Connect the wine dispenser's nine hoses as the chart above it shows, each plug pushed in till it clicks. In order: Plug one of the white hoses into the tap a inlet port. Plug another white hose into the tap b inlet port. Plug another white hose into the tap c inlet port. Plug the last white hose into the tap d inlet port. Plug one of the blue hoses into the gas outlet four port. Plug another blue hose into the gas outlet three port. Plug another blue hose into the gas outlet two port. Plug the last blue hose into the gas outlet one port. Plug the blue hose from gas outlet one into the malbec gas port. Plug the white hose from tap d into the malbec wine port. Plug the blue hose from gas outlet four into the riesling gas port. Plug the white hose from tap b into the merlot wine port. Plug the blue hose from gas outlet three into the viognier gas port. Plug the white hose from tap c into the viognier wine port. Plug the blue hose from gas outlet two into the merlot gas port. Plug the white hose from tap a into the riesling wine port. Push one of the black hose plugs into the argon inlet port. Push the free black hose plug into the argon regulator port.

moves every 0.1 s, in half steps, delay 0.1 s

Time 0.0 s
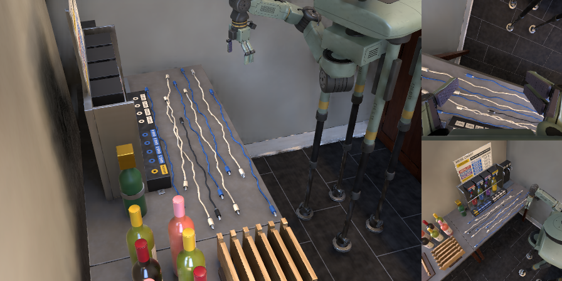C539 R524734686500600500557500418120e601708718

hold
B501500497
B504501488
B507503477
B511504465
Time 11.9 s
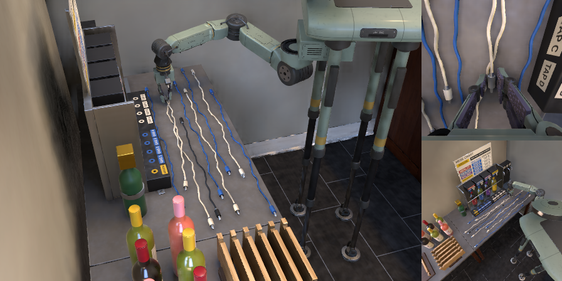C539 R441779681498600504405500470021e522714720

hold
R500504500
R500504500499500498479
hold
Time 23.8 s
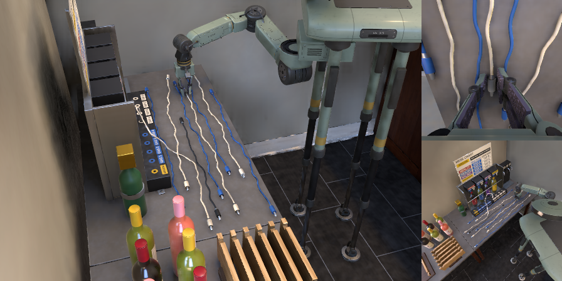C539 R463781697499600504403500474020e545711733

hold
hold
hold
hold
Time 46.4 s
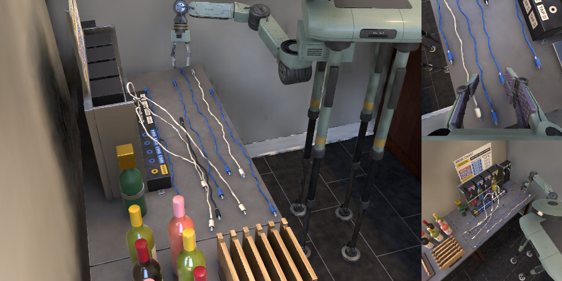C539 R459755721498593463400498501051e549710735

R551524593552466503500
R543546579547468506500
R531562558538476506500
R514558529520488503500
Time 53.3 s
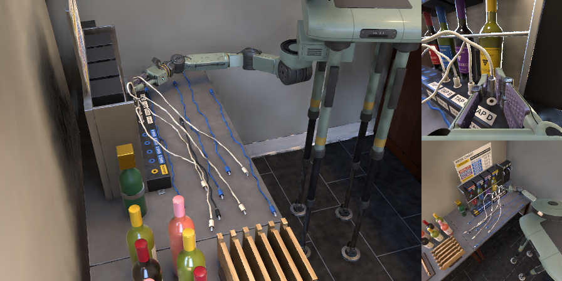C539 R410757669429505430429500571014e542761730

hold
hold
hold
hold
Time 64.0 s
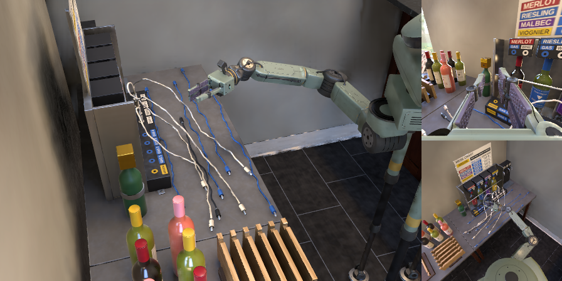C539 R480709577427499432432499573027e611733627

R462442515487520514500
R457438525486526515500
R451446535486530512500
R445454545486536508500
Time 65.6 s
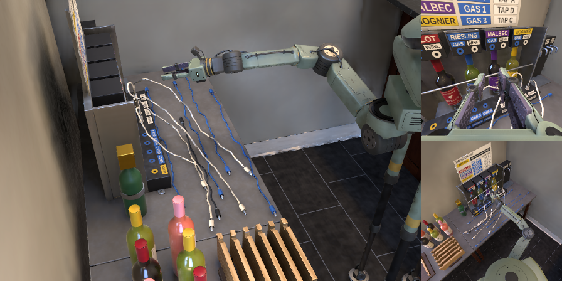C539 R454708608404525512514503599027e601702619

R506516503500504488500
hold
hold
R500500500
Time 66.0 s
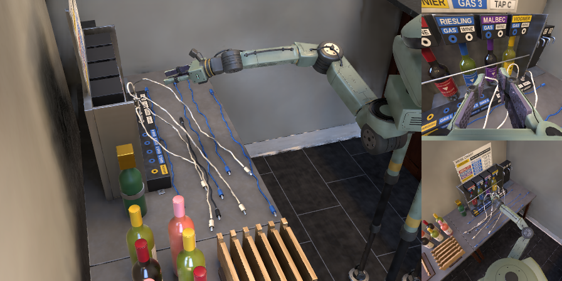C539 R456712609407534516517500599027e601700617

hold
R502500499502502499525
R514506488500508491500e499500498
R530512472496514484500e495502498
R551520453492524474500e486506496
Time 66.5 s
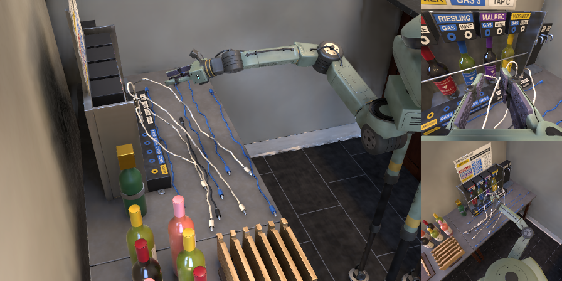C539 R458713607410538519521500598036e601700617

R566524442490532466500e473506490
R575528434485536462500e460504482
R579528432482538460500e453496474
R576528431480538461500e450496469
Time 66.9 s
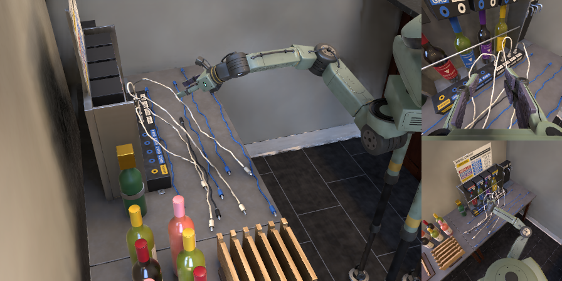C539 R472718595427560534543501590052e596701616

R577530429478538462500e446502466
R578534430475538464500
R575540434473538465500e464490470
R574550435470538467500e470494476
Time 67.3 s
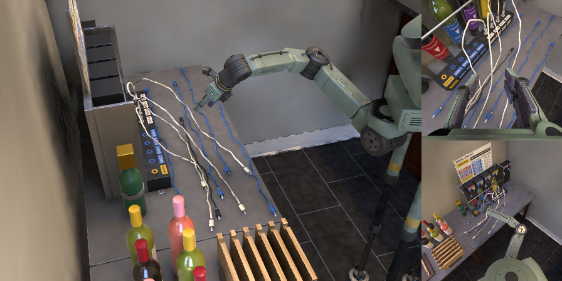C539 R490726579459584537568501573052e585700608

R567562439469538469500e473512485
R555578448465538471500e481522495
R547590457465538474500e490524503
R535596469464538477500e496542514
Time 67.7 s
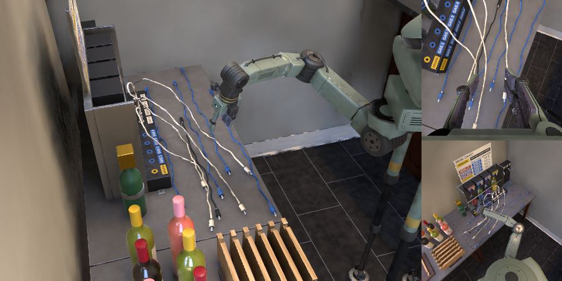C539 R502739569483595525584501555052e582702607

R526602476461536481500e503550521
R513604486463532484500e507546521
R506594494471526489500e509546520
R502576496482518492500
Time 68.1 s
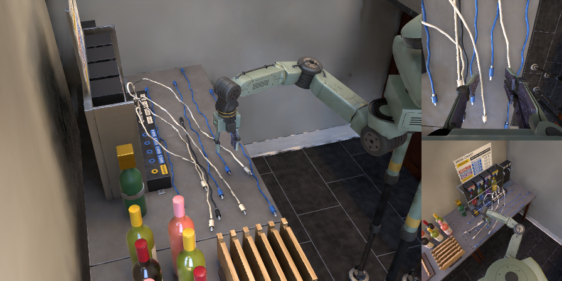C539 R506760564499600502595500532052e582711610

R500554500
R500530500
hold
hold
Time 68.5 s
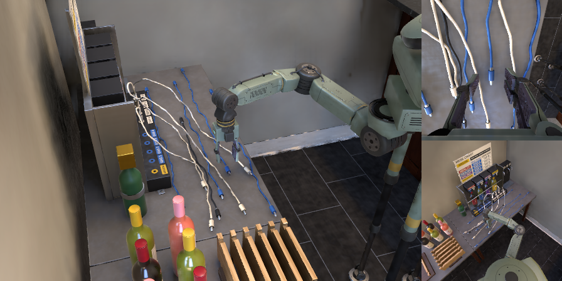C539 R506770564502600496596499527052e583718612

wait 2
R498510501500500500469
R498520501
R498528501
R500528500
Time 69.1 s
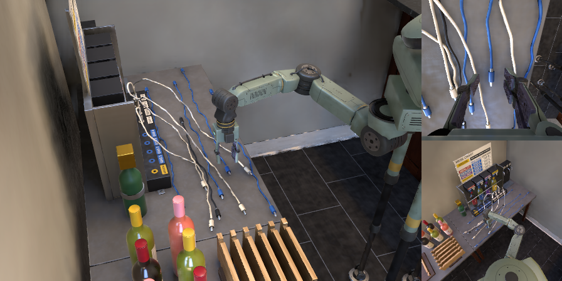C539 R506772564502600496596499527047e583720612

R500530500499502503500e502510503
R500528500e505506504
R500524500500500500500
R500520500
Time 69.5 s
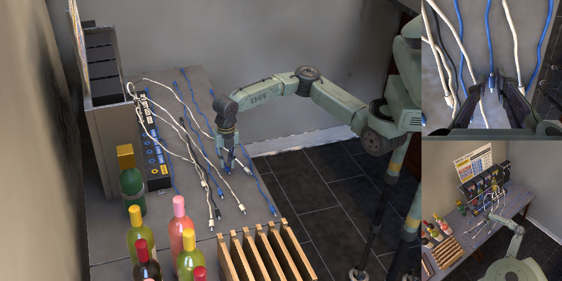C539 R506778564501600496597500526021e583722613

R500512500
hold
hold
R500500500500500500479
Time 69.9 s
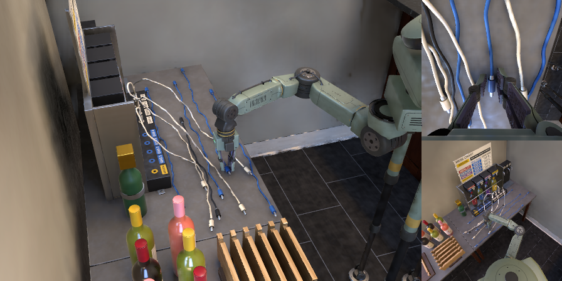C539 R506781564501600496596500526021e583724613

hold
hold
hold
hold
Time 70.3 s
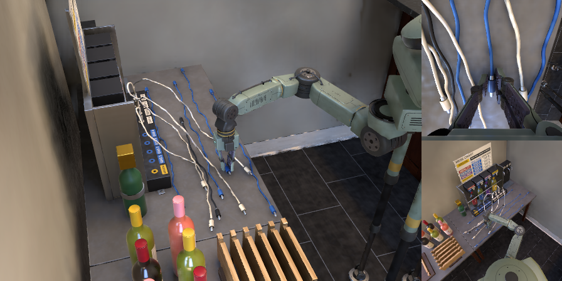C539 R506781564501600496596500526014e583724613

hold
hold
hold
hold
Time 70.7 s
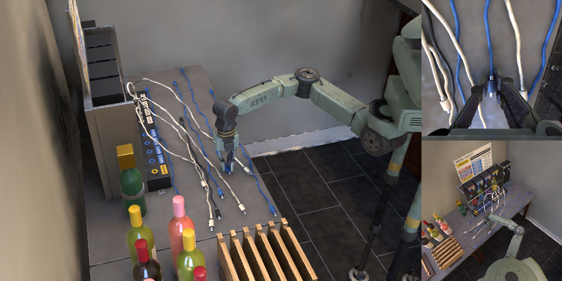C539 R506781564501600496596500526014e583724613

hold
R499474503
R497450506503500501500
R491434512516500505500
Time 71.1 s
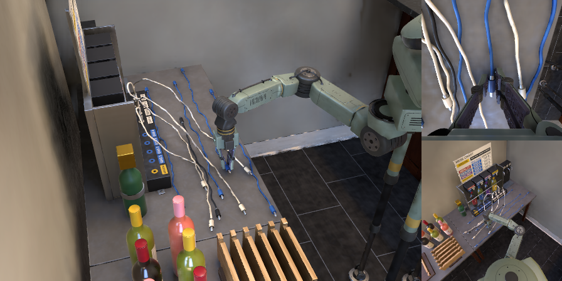C539 R506776565501600497596500526014e583721613

R485428513530500508500e486432476
R477426513535500510500e480424465
R471426514538500511500e476428458
R463432516536496512500e475440457
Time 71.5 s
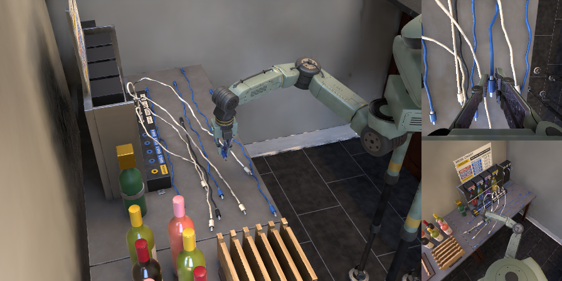C539 R502763567495598517596500526014e580711609

R460440514535490510500e478450457
R457448513534484511500e480458461
R451452512532480512500e485464465
R449458511530478513500e488472470
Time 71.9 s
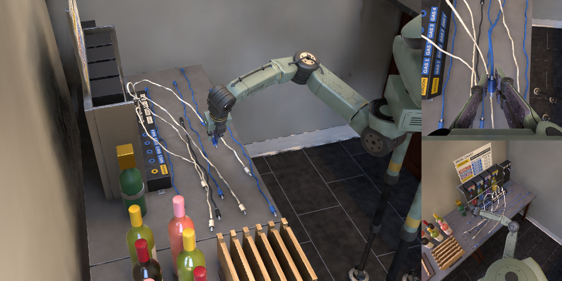C539 R493750570486590540594500534014e576699600

R444460511528478514500
R444462511528478514500e486500483
R444466511528478516500e487506489
R442468515529478518500e490508494
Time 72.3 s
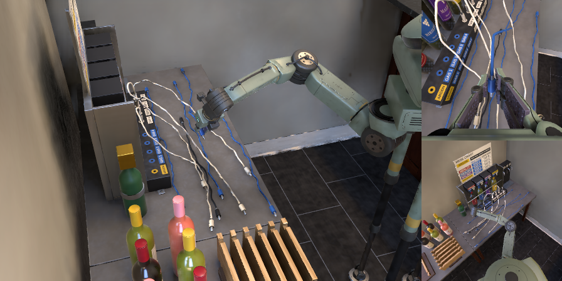C539 R482742573470578554587499549014e573696594

R442468515529478518500e495516503
R444472518527478519500e496524509
R444474523525476520500e498532517
R442476528524476523500
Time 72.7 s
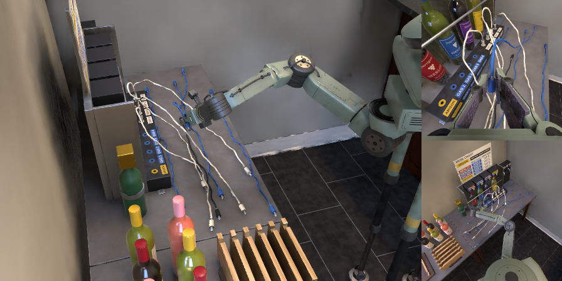C539 R468734577449559563577499564014e570701595

R444480532523478524500
R446486535523478524500
R449490540523476524500
R451494544521476525500
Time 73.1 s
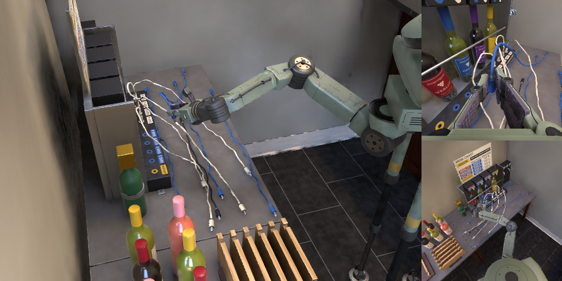C539 R456731584431538561566499575014e573703599

R454498549519476526500
R458504551518476527500
R462508554518476527500
R460514555515476526500e521542532
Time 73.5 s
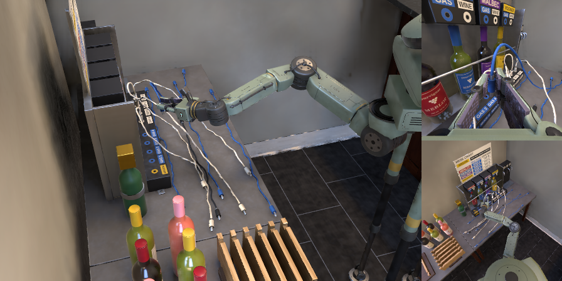C539 R448730594418518553554499584014e576708604

R454522556510472522500e520550530
R447546548505468513500e514558524
R445572536502464503500
R451590507500464500500
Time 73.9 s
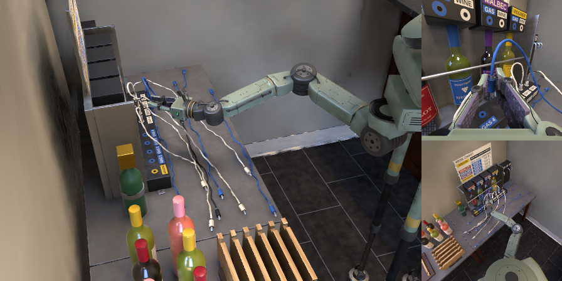C539 R437737604407504536536499593014e579718609

R462596485498466501500
R473582476498478501500
R483560482
R492532491
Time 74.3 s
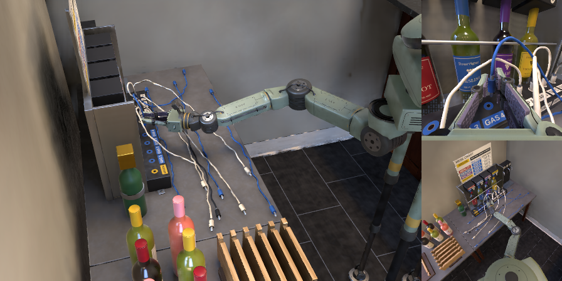C539 R429755601402504517517499599014e577736609

hold
hold
hold
hold
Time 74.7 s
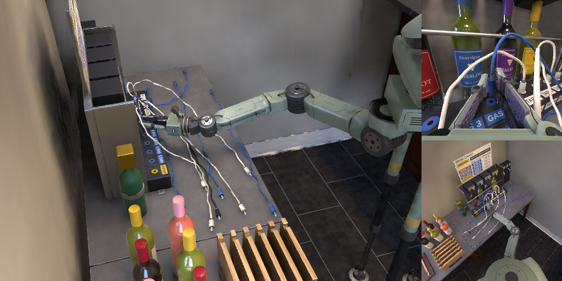C539 R429757601402504517517499599014e576738608

R502510499502500499500
R501520497503500501500
R499524498
R500524500
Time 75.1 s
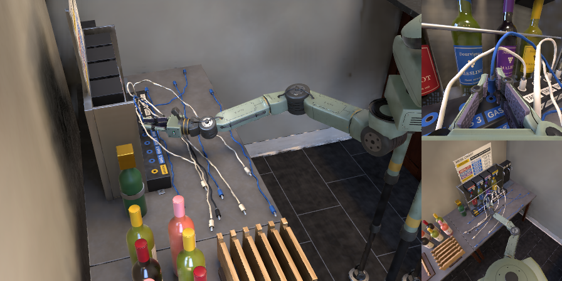C539 R429759601402504517517498598014e576739608

R501524506
R500534504
R500546504501502493500
R500558504499502487500
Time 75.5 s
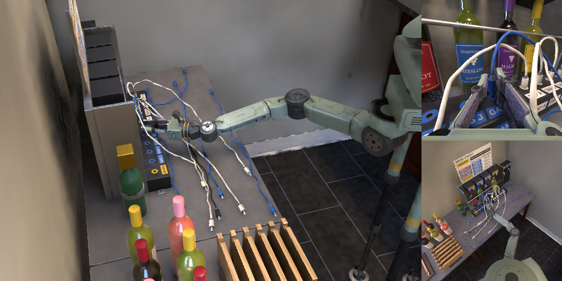C539 R429761600401501517517498599013e576744607

R500570504498502485500
R500580504497500483500
R498582504
R497578502
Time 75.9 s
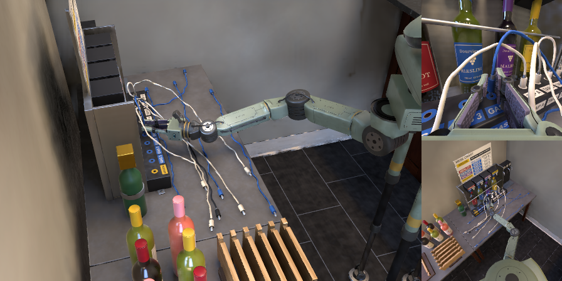C539 R430761601402500518518498598014e576745607

R497562499498500485500
R497546499500500488500
R497532499501500490500
R497522499501500493500
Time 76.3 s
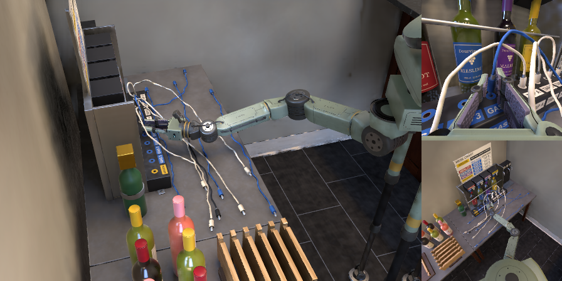C539 R430761601402501518518498598014e577744608

R497520499
hold
hold
hold
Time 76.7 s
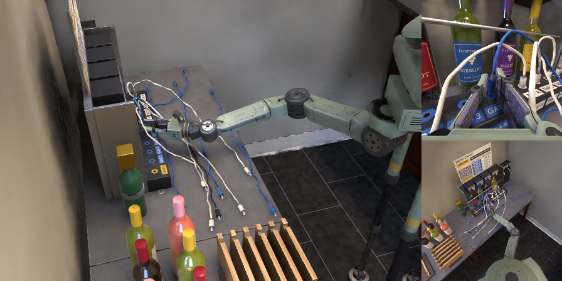C539 R429761601402502518518498598014e577743608

R497512499
R497504499
R497496499
R499486498
R500478500
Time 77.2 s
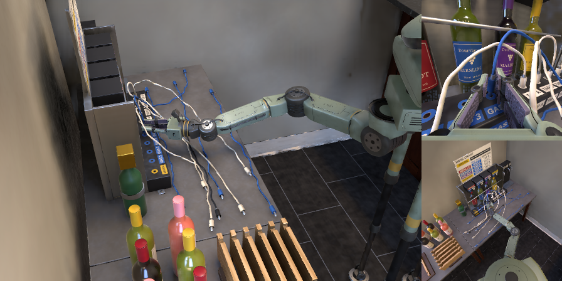C539 R429761601402504518518498598014e576741608

R501478502
R500488500
hold
hold
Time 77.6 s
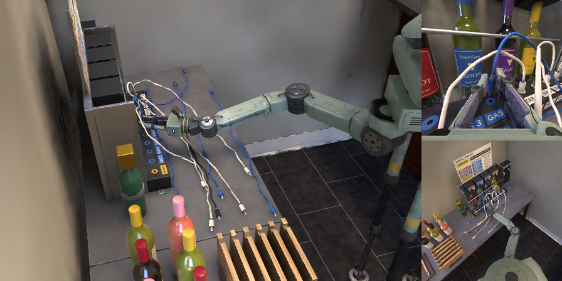C539 R429757601402504518518498598014e576738608

hold
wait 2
R500510500
R500520500
R500526500
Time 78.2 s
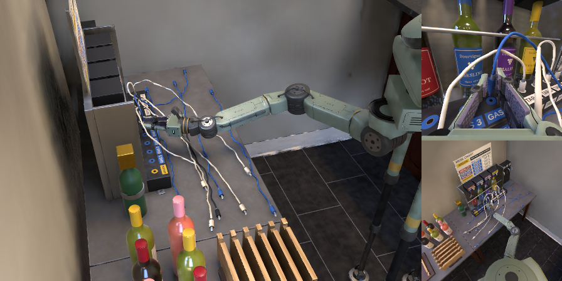C539 R429758601402504518518498598014e576738608

R500524500
R500518500
R499516503
R499518503
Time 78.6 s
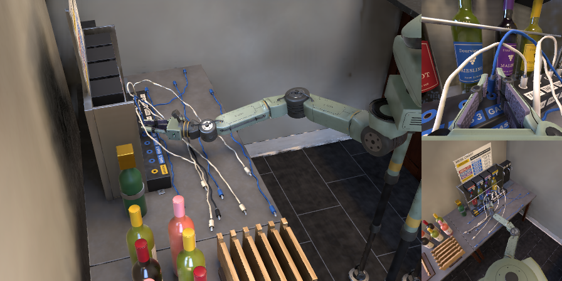C539 R429761600402502518518498598014e576743608

hold
hold
R498502501
R498490501
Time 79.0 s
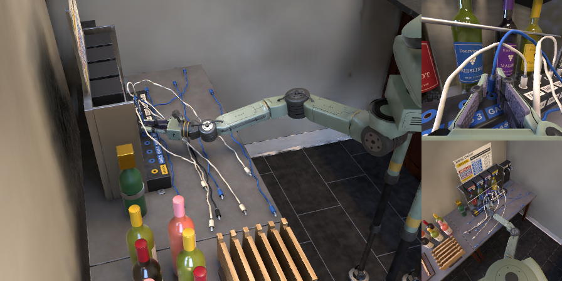C539 R429761600402502518518498598014e576743608

R500486500
hold
hold
hold
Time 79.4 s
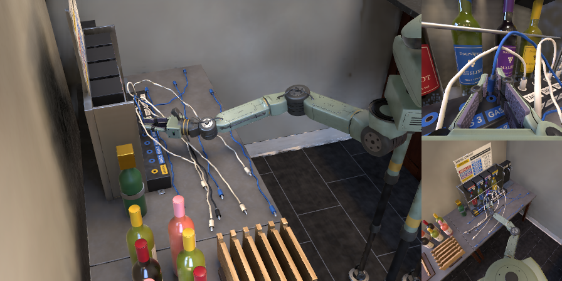C539 R429759600402504518518498598014e576740608

hold
hold
hold
hold
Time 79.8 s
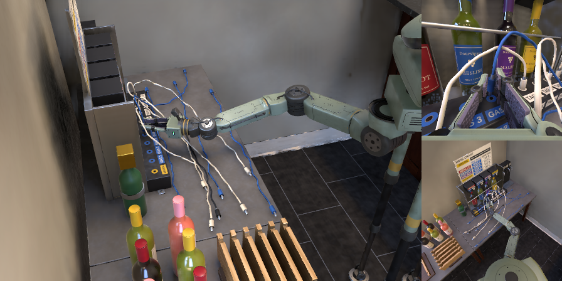C539 R429759600402504518518498598014e576740608

R498502501
R497506502
R498514501
R500520500
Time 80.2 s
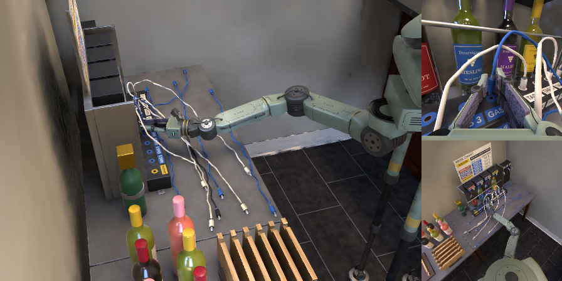C539 R429760601402504518518498598014e576740608

R500518500
R500520500
hold
R498520501
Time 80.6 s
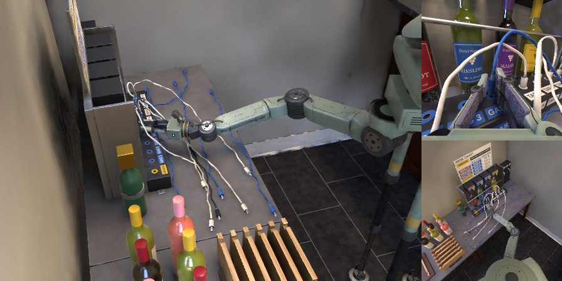C539 R429761601402502518518498598014e576744607

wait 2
R498518501
R498514501
R498510501
hold
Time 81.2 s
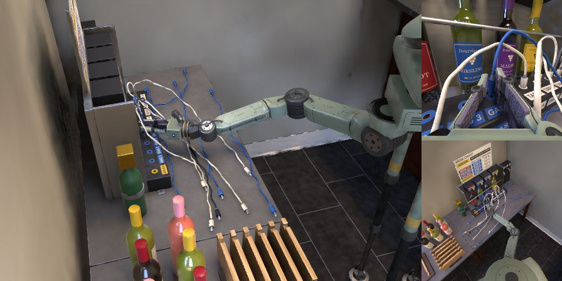C539 R429761601402502518518498598014e576743607

R498512501
R499512503
R501510502
R503510501
R502512499
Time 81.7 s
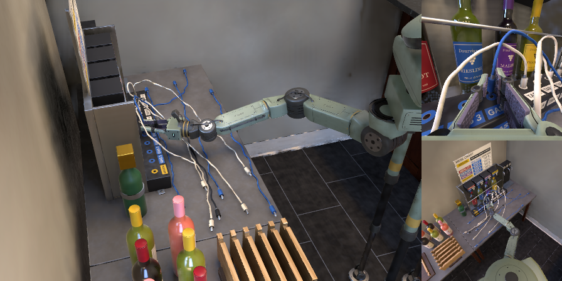C539 R429761601402502518518498598014e576743608

hold
R501510497
hold
R499510498
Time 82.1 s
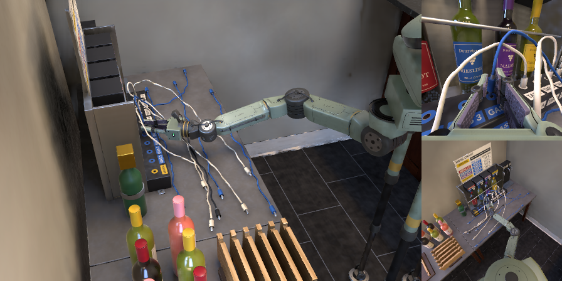C539 R429761601402502518518498598014e576743608

R497512499
hold
R497510499
R497510502
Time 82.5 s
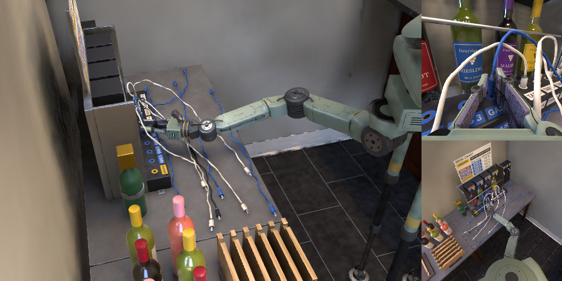C539 R429761601402503518518498598014e576742607

R498512504
hold
R500510504
R501510506
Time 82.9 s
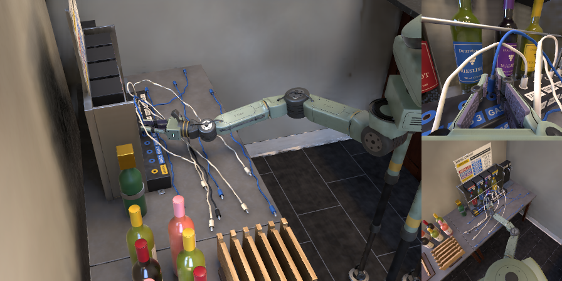C539 R429761601402503518518498598014e576743607

R504512507501500497500
R506510506
hold
hold
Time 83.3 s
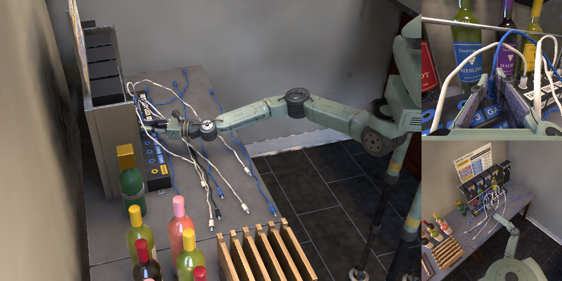C539 R429762601402503517517498598014e577743608

hold
R501506502
R500508500
R500508500501500497500
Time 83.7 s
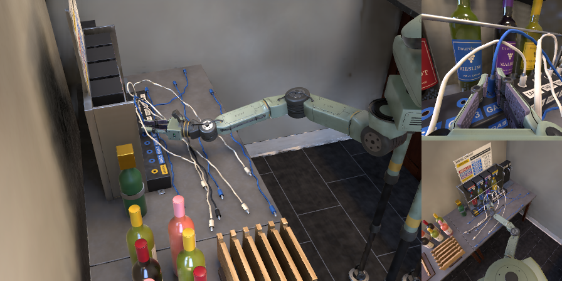C539 R429762601402503518517498598014e577743608

R500510500
R500510500500500496500
R500512500
R500512500
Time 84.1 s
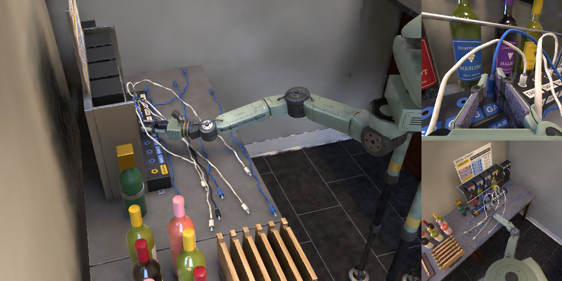C539 R429762601402505517517497598014e576742608

R500514500
hold
hold
R500512500
